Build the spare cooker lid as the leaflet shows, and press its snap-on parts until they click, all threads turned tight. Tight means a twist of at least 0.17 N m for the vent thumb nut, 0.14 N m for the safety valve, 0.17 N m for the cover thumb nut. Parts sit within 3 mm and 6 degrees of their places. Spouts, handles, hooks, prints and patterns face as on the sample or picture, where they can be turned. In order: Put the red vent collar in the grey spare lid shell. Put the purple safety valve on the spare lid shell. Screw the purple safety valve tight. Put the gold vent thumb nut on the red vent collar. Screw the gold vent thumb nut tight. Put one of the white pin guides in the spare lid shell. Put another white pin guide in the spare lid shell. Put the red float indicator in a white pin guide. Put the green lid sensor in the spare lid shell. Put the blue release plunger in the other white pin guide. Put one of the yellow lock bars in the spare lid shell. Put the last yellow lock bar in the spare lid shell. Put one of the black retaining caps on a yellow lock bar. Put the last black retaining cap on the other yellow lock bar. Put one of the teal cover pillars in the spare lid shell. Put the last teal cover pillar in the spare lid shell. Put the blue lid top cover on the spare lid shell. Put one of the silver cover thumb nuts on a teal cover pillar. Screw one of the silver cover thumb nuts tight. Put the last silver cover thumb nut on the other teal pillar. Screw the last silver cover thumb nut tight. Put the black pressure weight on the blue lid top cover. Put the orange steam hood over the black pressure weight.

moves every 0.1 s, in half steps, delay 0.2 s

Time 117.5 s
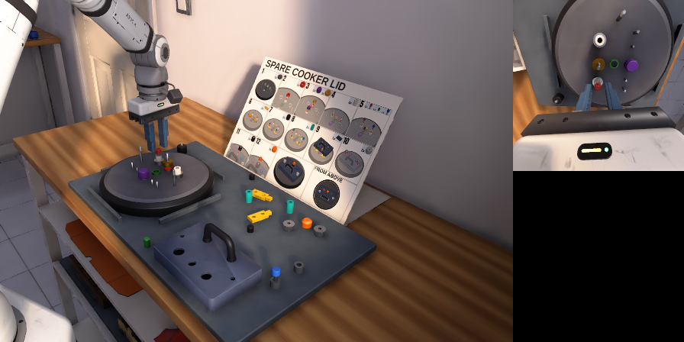C529 R447615480500600500438500421025e425505403

R512504373500448500500
R514510372500442500500
R514516372500442500500
R514520372499444498500
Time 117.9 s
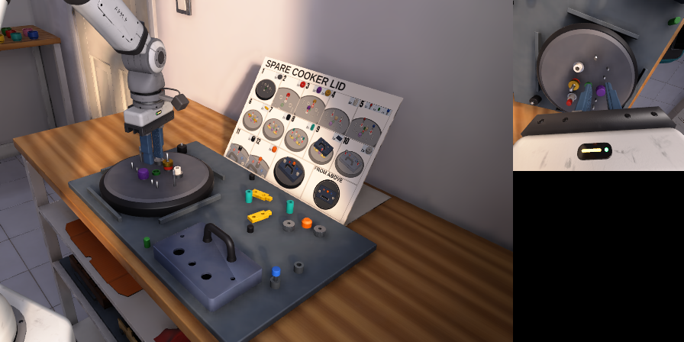C529 R450615456500600500468500405025e424495386

R513522375499448498500
R512526383499454498500
R510528400499466498500
R509526423497480500500
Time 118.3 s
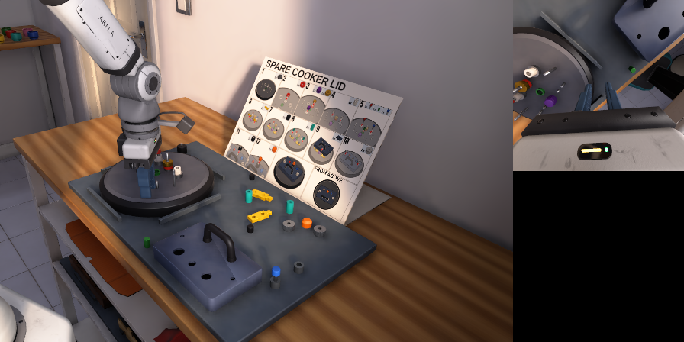C529 R453619428500600501508501400025e424489373

R506524455498490501500
R503522480
hold
R500504500
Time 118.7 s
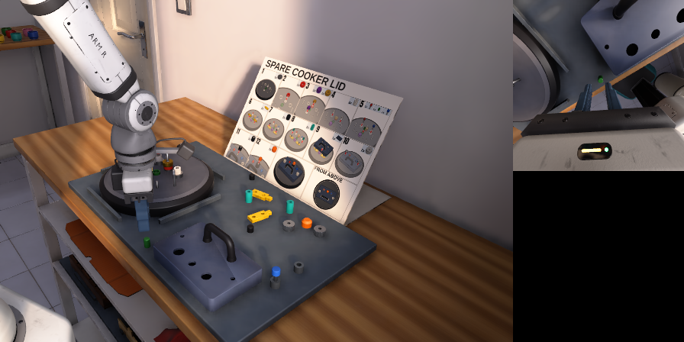C529 R454625414499600500522501402025e425489370

hold
hold
hold
hold
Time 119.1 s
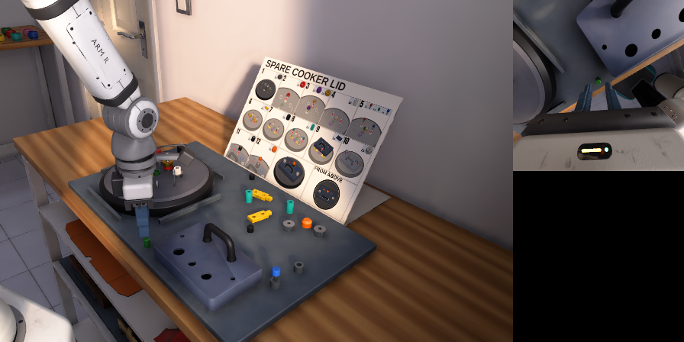C529 R454626414500600500522500402025e426489371

R500508500
R501518502
R501528502
R503532500
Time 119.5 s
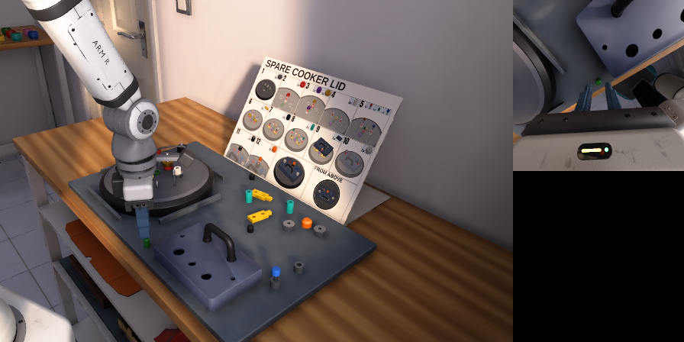C529 R454628414500600500522500402025e427490373

R502526499
R500516500
hold
hold
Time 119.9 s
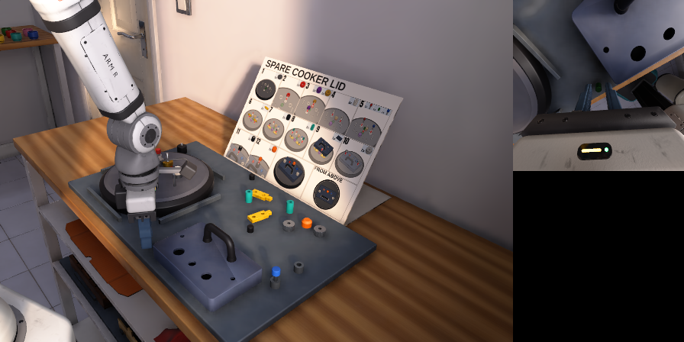C529 R454633414499600500522500402025e430492377

R500500500500500500475
hold
hold
hold
hold
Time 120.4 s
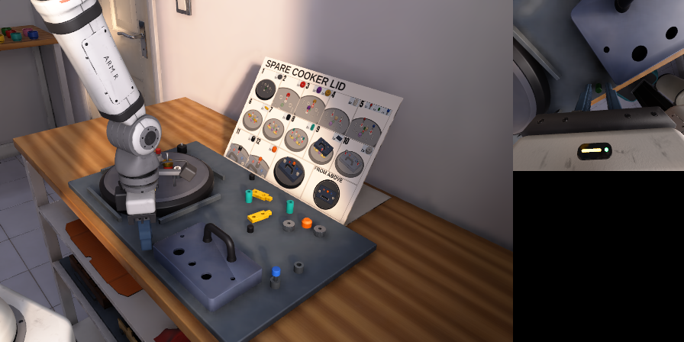C529 R454634414499600500522500402016e430492378

hold
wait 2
R500486503
R499474508
R495462534
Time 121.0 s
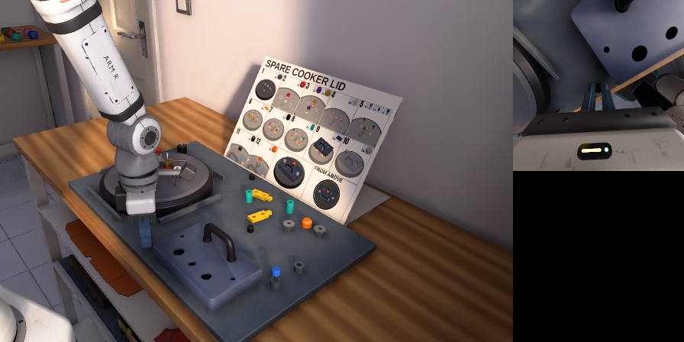C529 R454633414499600500522500402011e430492377

R493458563
R490458593
R486462611
R485470619
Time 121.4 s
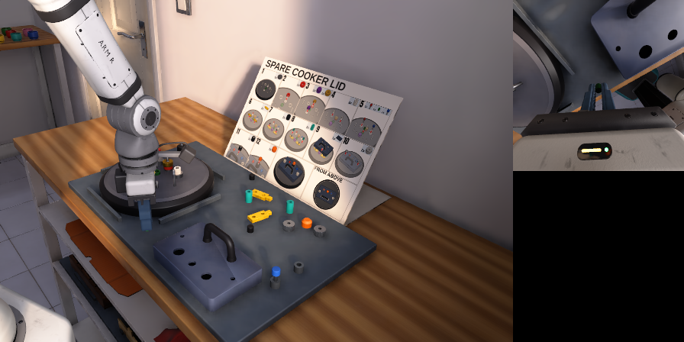C529 R453625424500600500522500402011e426491377

R486478621500498500500
R486484618
R486488614503498500500
R488496597
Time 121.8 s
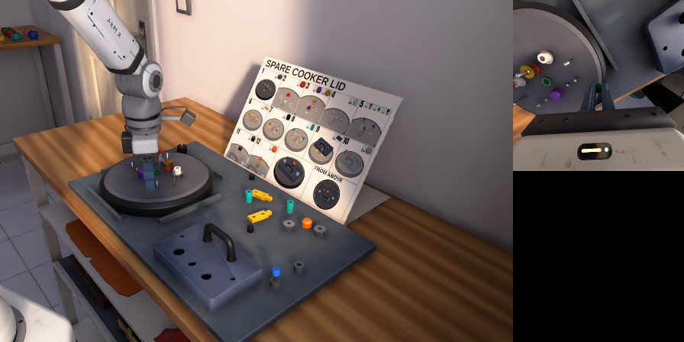C529 R450619450500600499523499403011e425496389

R491504577
R495510549
R498514524
R498512507
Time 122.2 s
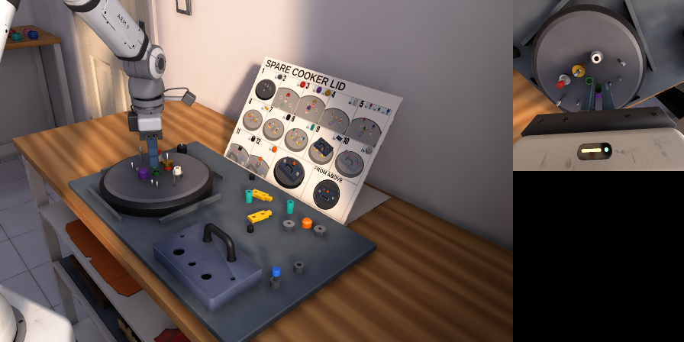C529 R448619469500600500523500403011e425503400

R498508501
hold
R502502499
hold
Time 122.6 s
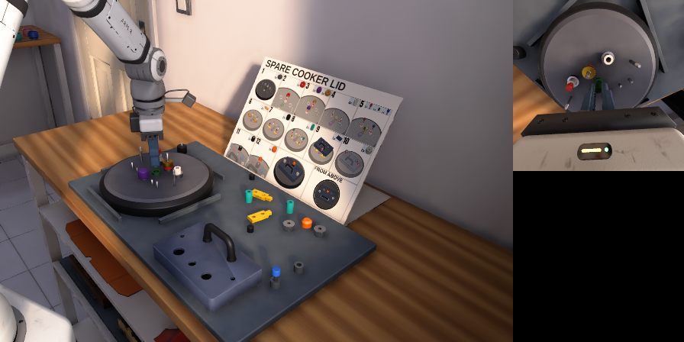C529 R447621471500600500523500403011e426504401

hold
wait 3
R500506500
R499512498
R499514498
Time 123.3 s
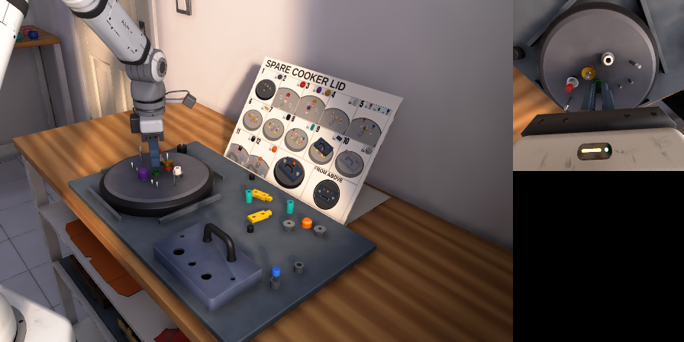C529 R447622471500600500523500403011e426504402

R500512500
R500512500
R500510500
hold
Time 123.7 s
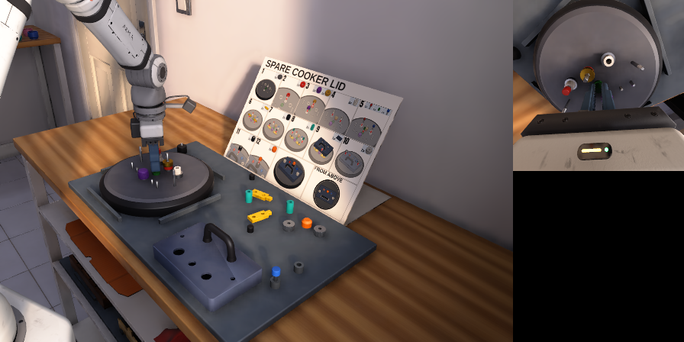C529 R447625471500600500523500403011e426505403

hold
R500502500500500500510
R500502500500500500508
hold
hold
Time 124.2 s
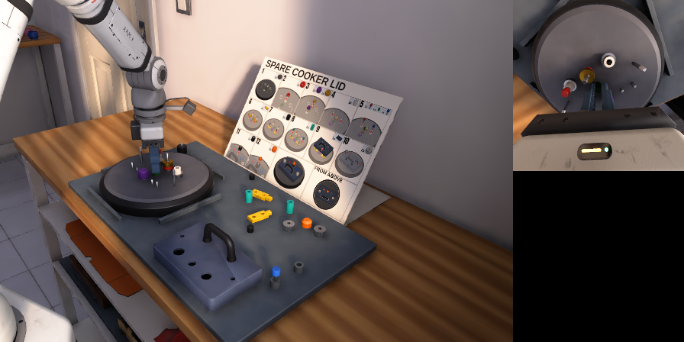C529 R447625471500600500523500403015e426505403

hold
hold
hold
hold
hold
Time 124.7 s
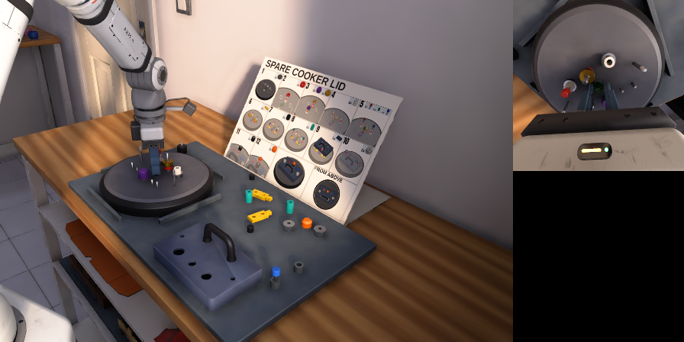C529 R447626471500600500523500403019e426505403

hold
R500486500
R502472496
R512456483
R527450467500500500509
R550456440
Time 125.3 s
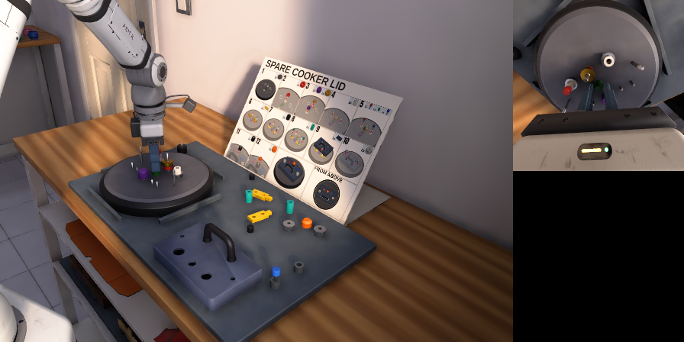C529 R448622470500600500523500403019e426503400

R567468419
R576480408500498500500
R579488405
R579494405
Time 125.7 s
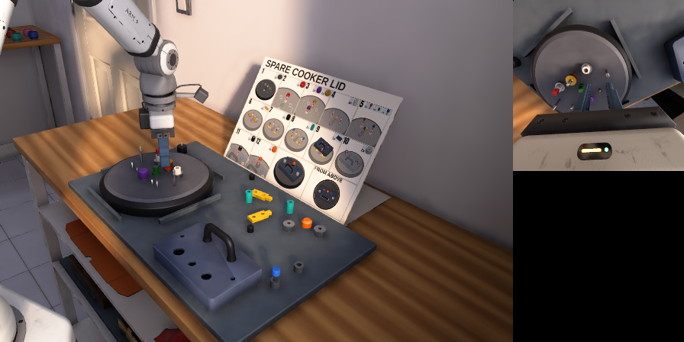C529 R460613456500600501523501403028e429496387

R579498405
R579502405497498500500
R581506404
R581508404499498498500
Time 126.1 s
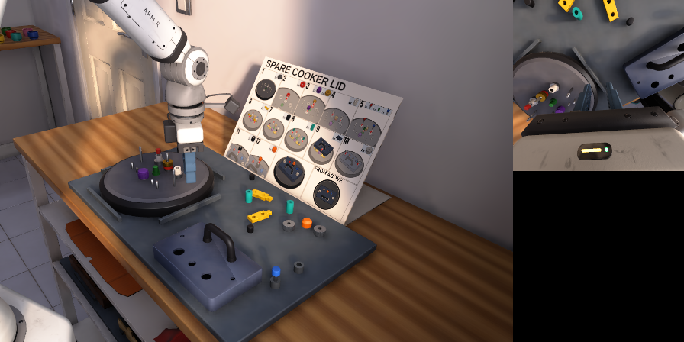C529 R477612436499600501524501403028e434493377

R581510404
R579512405499498498500
R579516405
R579518408
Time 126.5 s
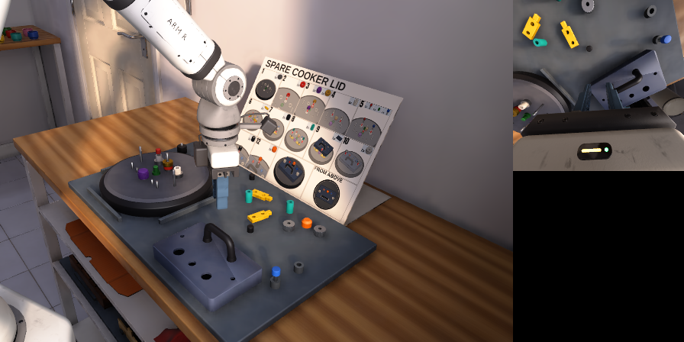C529 R494614415499600501526501403028e441493369

R573518415
R561522429
R548524444
R530522467
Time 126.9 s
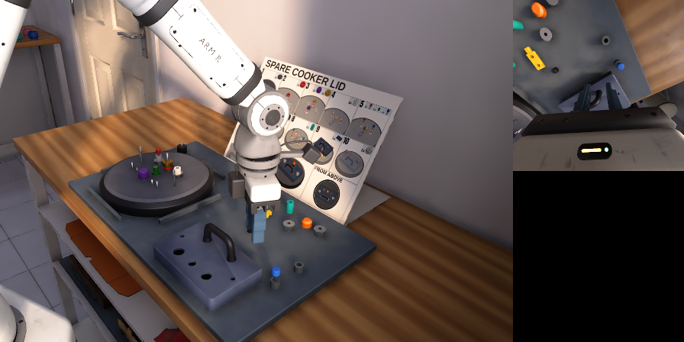C529 R510617395499600500526501403028e450495364

R513518488
R503512498
hold
hold
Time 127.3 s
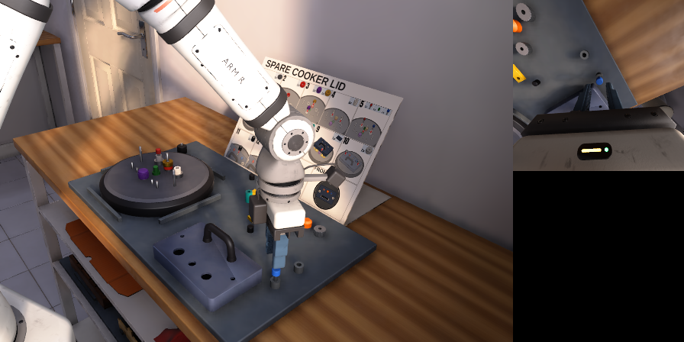C529 R515622389500600500526500404028e454498363

hold
hold
R502506499
R502516499
R503524498
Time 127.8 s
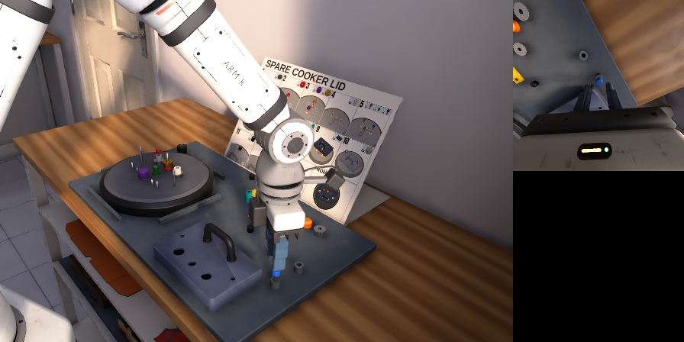C529 R515622389500600500526500403028e455498364

R504526499
R502522499500498500500
R500514500
hold
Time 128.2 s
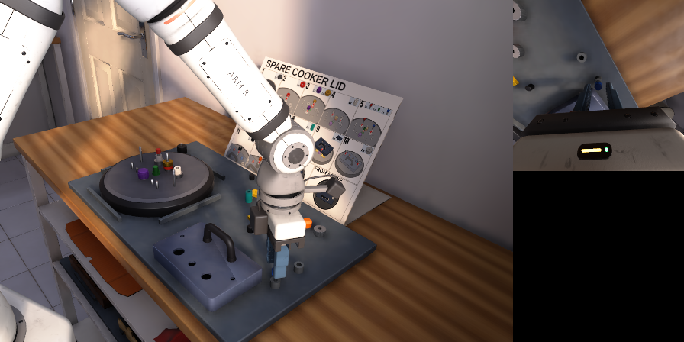C529 R516627389500600500526500404028e458500365

hold
R500500500500500500472
hold
hold
hold
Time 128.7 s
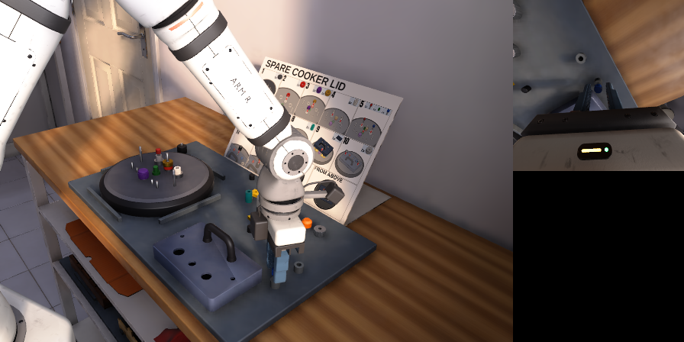C529 R516629389500600500527500404027e459500365

hold
hold
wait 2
R500486500
R498472504
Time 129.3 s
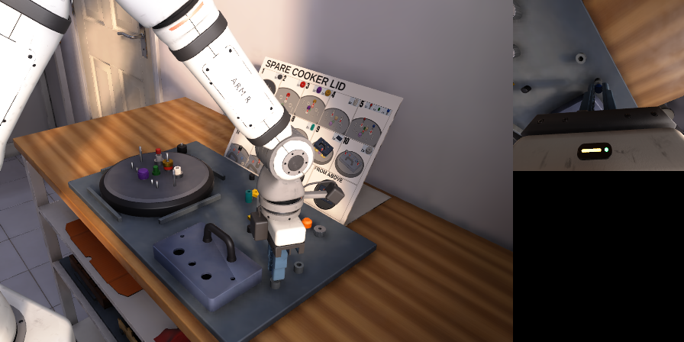C529 R516629389500600500527500404013e459500365

R489460516
R477454532
R457456560
R441464585
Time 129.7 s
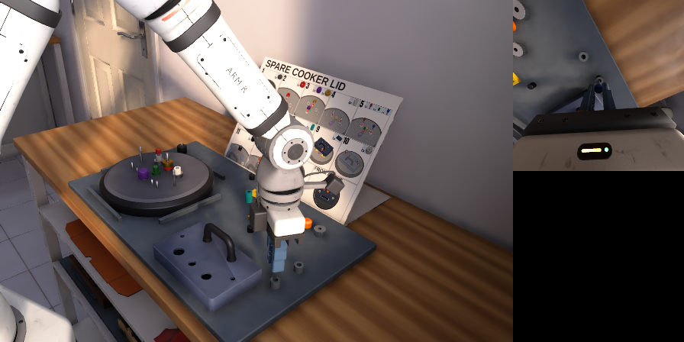C529 R515622391500600500527500404013e453497365

R432470599
R429476601
R427478603
R427482603
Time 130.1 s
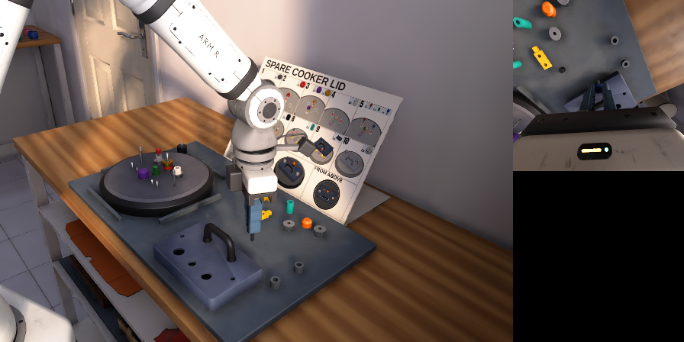C529 R502614410501600499527499404013e443494370

R428484604
R428488604
R427490605
R427492605
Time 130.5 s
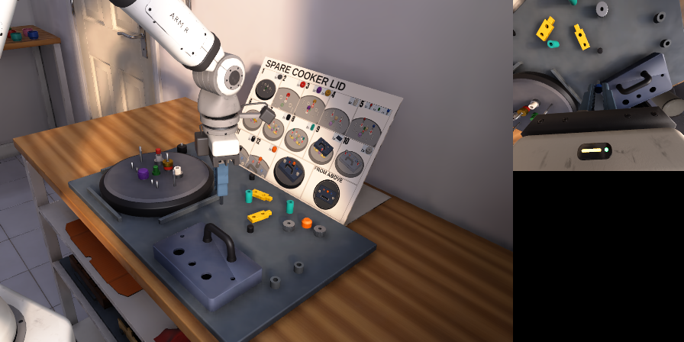C529 R486610432501600499527499404013e436494379

R427494603
R432498599
R442502586
R452506569
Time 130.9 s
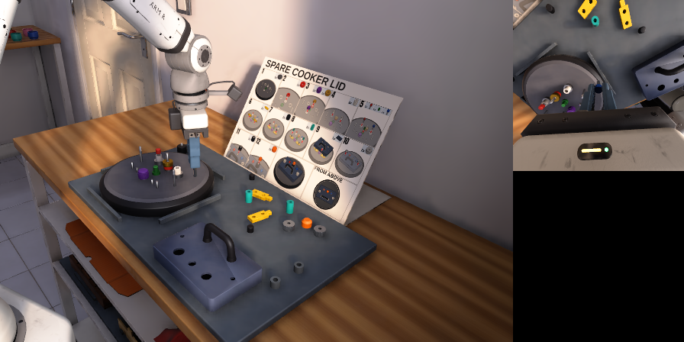C529 R470609455501600499527499404013e432498389

R468510544
R484512525
R494512509
R500508503
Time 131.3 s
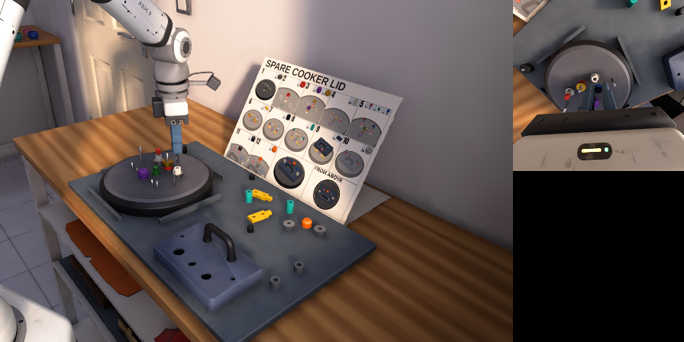C529 R461610468501600500527499404013e430501396

R500504500
hold
hold
hold
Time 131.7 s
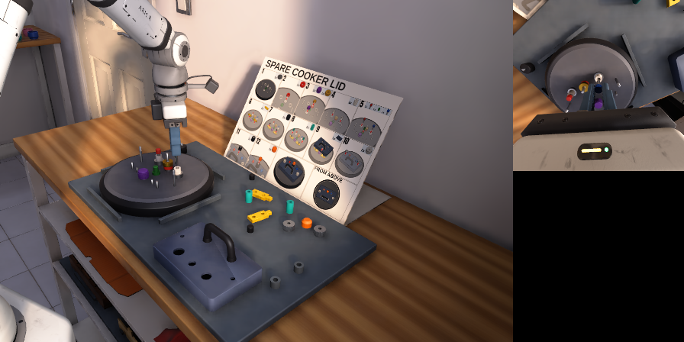C529 R460612469500600500527500404013e430502397

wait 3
R502508499
R502514499
R502516499
R500516500
R500522500
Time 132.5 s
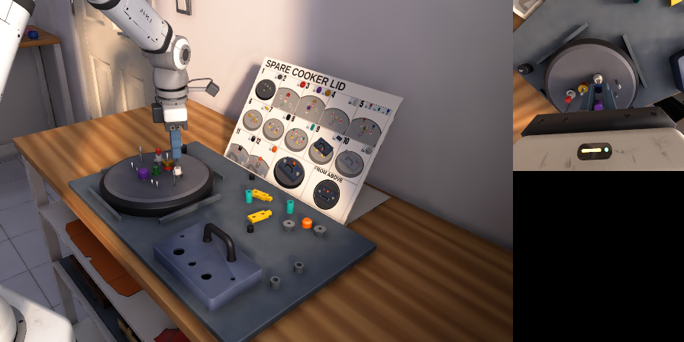C529 R461615469500600500527500404013e431503398

R499528498
R499524498
R500514500
R500506500
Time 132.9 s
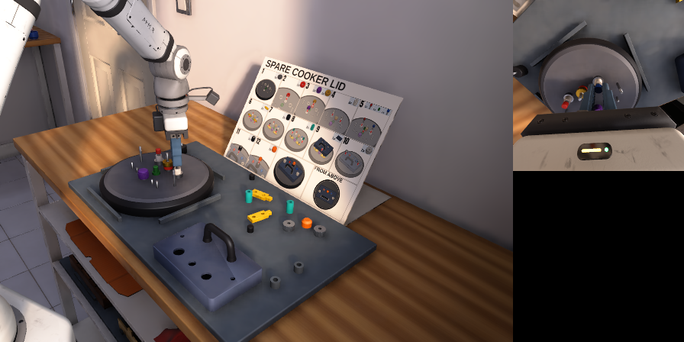C529 R461620469500600500527500404013e432504400

hold
hold
R500502500500500500510
R500502500500500500509
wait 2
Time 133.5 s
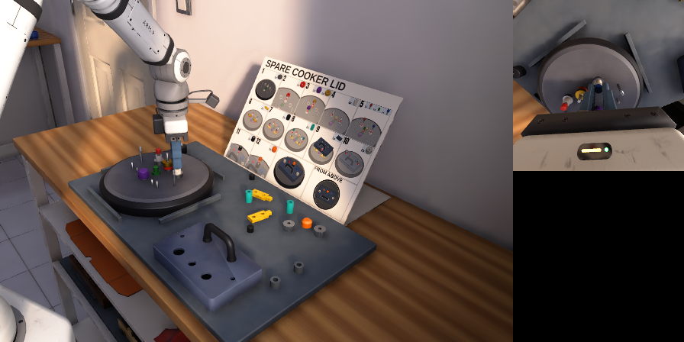C529 R461620469500600500527500404014e432504400

R500500500
hold
hold
hold
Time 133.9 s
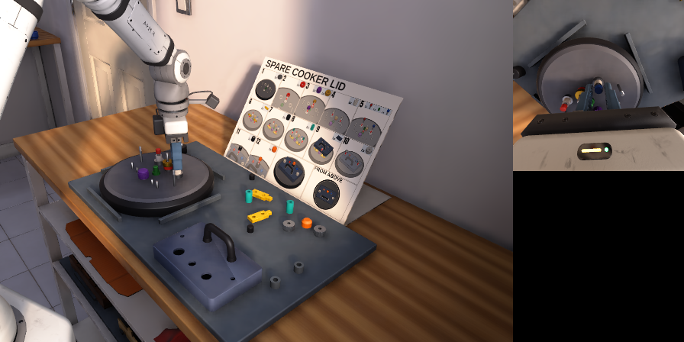C529 R461621469500600500527500404022e432505400

hold
hold
R500486500
R503474498500500500511
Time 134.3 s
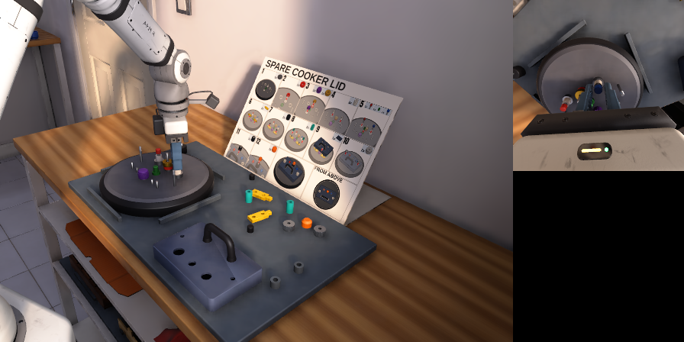C529 R461621469500600500527500404022e432505400

R524472485500498500500
R548482471500494500500
R576496455500486500500
R595510443500480500500
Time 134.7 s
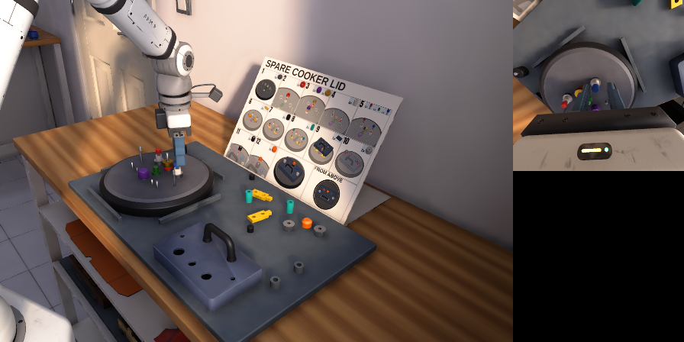C529 R466616466500600500529500404033e433503397

R605520436500478500500
R609526435500476500500
R606530438500478500500
R598532441499480498500
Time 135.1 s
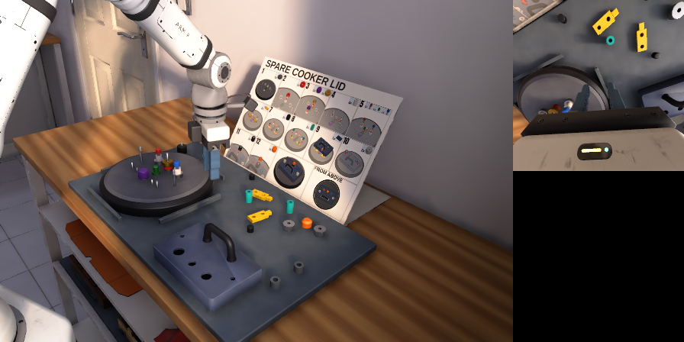C529 R488619452500600500544501410033e444504392

R583534450499484498500
R564532462499490498500
R538528477
R514522489
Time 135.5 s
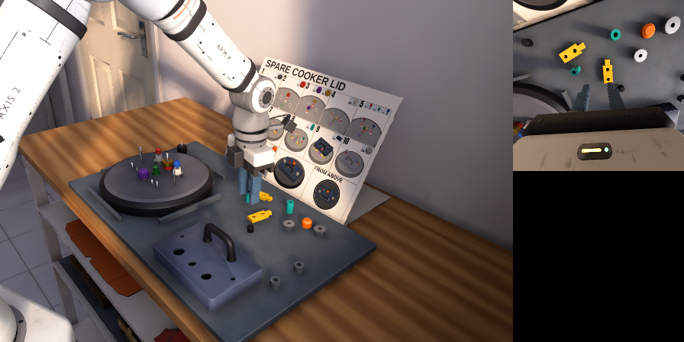C529 R506627441499600500555500416033e455509390

R503512498
hold
hold
hold
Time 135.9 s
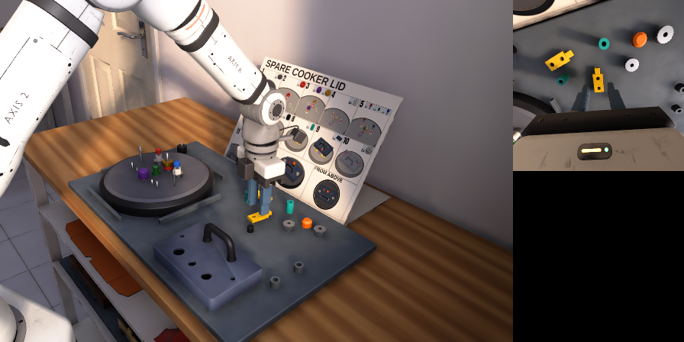C529 R508630440500600500555500416033e457510391

hold
R500514500
R501526502
R501526502
R500518500
R499510498
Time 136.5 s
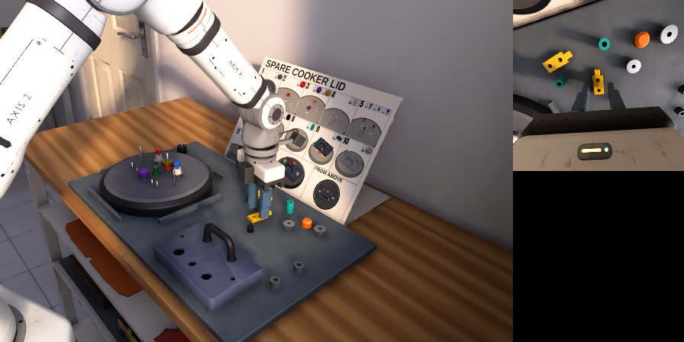C529 R509633440500600500555500416033e459512392

hold
R500500500
R500500500500500500467
hold
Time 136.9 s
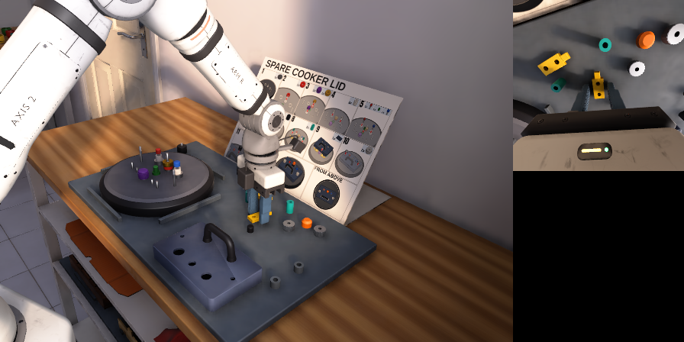C529 R508635440500600500555500416033e459513393

hold
hold
hold
hold
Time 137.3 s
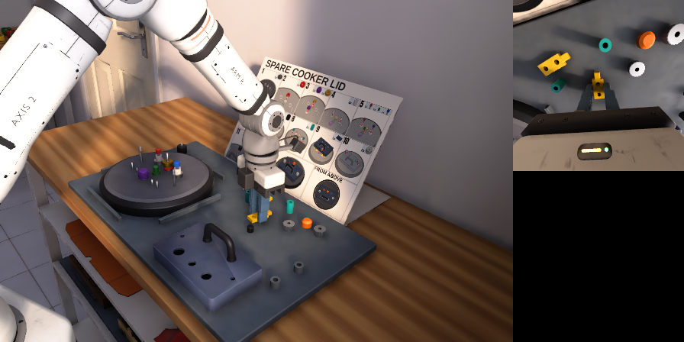C529 R508635440500600500555500416020e459513393

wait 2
R497486500
R494470502500498500500
R474452512502488499500
R448442524500474500500
